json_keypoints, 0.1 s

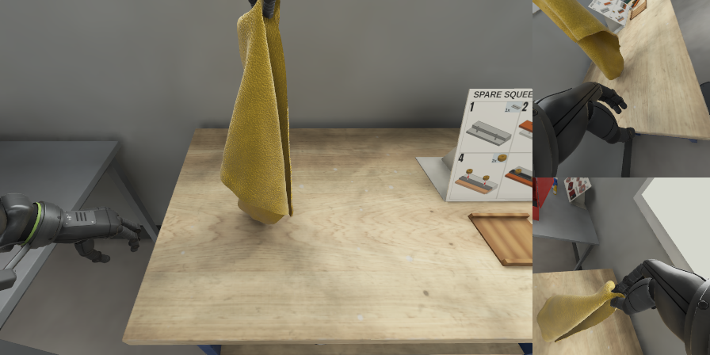R 500 7 1353, 0 0 -100, 77 64 0, 0, tips 12 28 105, 20 40 105, 5 40 105, -8 36 47, -18 35 43. L 342 271 1011, 0 0 -100, -57 82 0, 34, tips 12 -16 104, 20 -62 105, 5 -62 105, -8 -34 56, -18 -33 50. Base. Head 0 46. Camera 134 2 1419, 70 0 -72, 0 -100 0
{"right": {"points": [500.2, 6.9, 1473.2, 492.5, 0.4, 1353.2, 507.9, 13.2, 1353.2], "thumb": [12.5, 27.8, 104.5], "index": [19.9, 40.0, 104.9], "middle": [4.9, 39.9, 105.0], "ring": [-8.5, 36.3, 47.1], "little": [-18.2, 35.1, 42.7]}, "left": {"points": [342.3, 270.6, 1130.6, 327.0, 292.6, 1010.6, 357.7, 248.7, 1010.6], "thumb": [12.4, -16.2, 104.3], "index": [20.0, -62.4, 105.4], "middle": [5.4, -62.3, 105.1], "ring": [-8.2, -34.0, 55.5], "little": [-17.7, -33.2, 49.9]}, "base": [0.0, 0.0, 0.000], "head": [-0.001, 0.798]}

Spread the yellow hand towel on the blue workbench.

{"right": {"points": [500.2, 6.9, 1473.4, 492.5, 0.3, 1353.4, 507.9, 13.1, 1353.4], "thumb": [17.3, 61.7, 87.4], "index": [14.3, 25.0, 97.0], "middle": [3.4, 24.6, 95.1], "ring": [-8.9, 35.8, 46.6], "little": [-17.9, 35.1, 42.7]}, "left": {"points": [342.1, 270.7, 1130.6, 326.9, 292.7, 1010.6, 357.6, 248.8, 1010.7], "thumb": [12.5, -16.2, 104.4], "index": [20.0, -61.7, 105.4], "middle": [5.5, -62.4, 105.2], "ring": [-8.2, -33.6, 55.2], "little": [-18.3, -33.3, 49.1]}, "base": [0.0, 0.2, 0.000]}
